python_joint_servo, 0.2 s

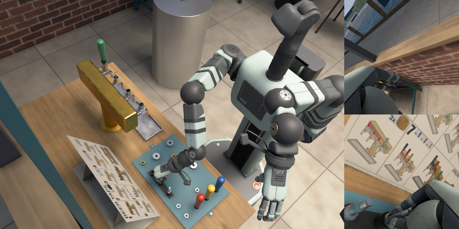R joints 102 -13 41 77 61 10 33, 547 -36 47, 0 0 -100, 87 -50 0, 0, tips 13 29 105, 14 46 106, 5 37 54, -8 34 49. L joints 166 4 16 71 73 -48 -13, 498 303 542, 1 0 -100, -66 -75 0, 81, tips 13 10 103, 18 -89 104, 3 -89 105, -11 -90 102. Torso joints 691. Base. Camera 862 337 1237, -39 -43 -81, -80 60 7
right.servo_j([1.782, -0.231, 0.717, 1.349, 1.073, 0.169, 0.575])
right.gripper.move(0.000)
right.move_thumb(0.013, 0.029, 0.105)
right.move_index(0.014, 0.046, 0.106)
right.move_middle(0.005, 0.037, 0.054)
right.move_ring(-0.008, 0.034, 0.049)
left.servo_j([2.895, 0.072, 0.282, 1.246, 1.268, -0.833, -0.219])
left.gripper.move(0.081)
left.move_thumb(0.013, 0.010, 0.103)
left.move_index(0.018, -0.089, 0.104)
left.move_middle(0.003, -0.089, 0.105)
left.move_ring(-0.011, -0.090, 0.102)
torso.move(0.691)
base.move(0.000, 0.000, 0.000)

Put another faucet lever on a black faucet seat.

right.servo_j([1.815, -0.222, 0.733, 1.378, 1.084, 0.157, 0.579])
right.move_thumb(0.014, 0.039, 0.102)
right.move_index(0.016, 0.036, 0.103)
right.move_middle(0.005, 0.038, 0.053)
right.move_ring(-0.008, 0.035, 0.047)
left.servo_j([2.898, 0.072, 0.283, 1.248, 1.269, -0.833, -0.219])
